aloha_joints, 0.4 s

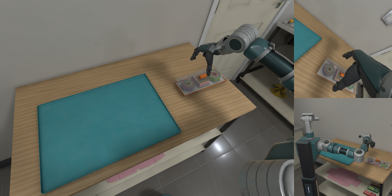R joints 108 110 -96 105 73 -67 21, 377 -581 1021, 0 -1 -100, 90 -43 1, 96, tips 15 -12 123, 24 104 125, 6 106 126, -10 40 66, -22 39 59. Torso joints 685. Base. Camera 231 10 1493, 36 -47 -80, -77 -64 3
[1.890, 1.928, -1.677, 1.825, 1.280, -1.172, 0.366, 1.00, 0.015, -0.012, 0.123, 0.024, 0.104, 0.125, 0.006, 0.106, 0.126, -0.010, 0.040, 0.066, -0.022, 0.039, 0.059, 0.685, 0.000, 0.000, 0.000]

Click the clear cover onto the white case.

done
